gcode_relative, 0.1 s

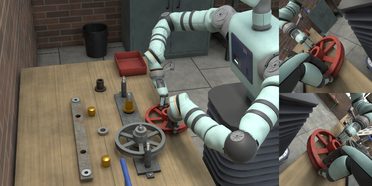R 376 -111 17, 0 0 -100, 0 100 0, 4, tips 12 32 104, 18 49 105, 0 50 104. L 376 58 19, 0 0 -100, -1 100 0, 4, tips 13 -33 104, 18 -50 105, 4 -50 106. Base. Camera 768 1246 970, -18 -83 -53, -98 21 0

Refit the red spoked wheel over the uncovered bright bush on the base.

T1 G91 G1 X0.8 Y-0.1 Z11.3 A0.0 B-0.1 C0.6 S0.0
T2 G91 G1 X-0.3 Y-0.4 Z10.7 A0.0 B0.1 C0.5 S0.0
